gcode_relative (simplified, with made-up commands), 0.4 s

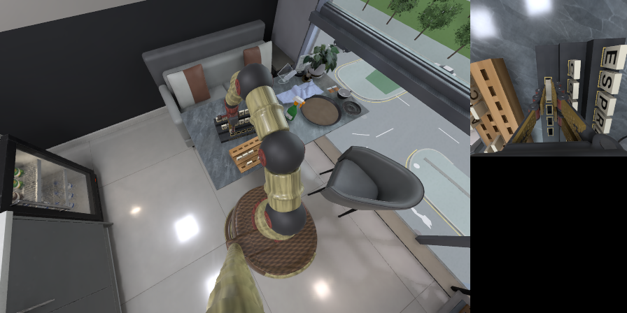R 669 -16 86, 0 0 -100, 100 3 0, 11. Base. Camera 39 172 1017, 41 -14 -90, -31 -95 0

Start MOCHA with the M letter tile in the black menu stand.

G91 G1 X0.3 Y-0.6 Z-20.5 A0.0 B0.2 C0.0 S8.4
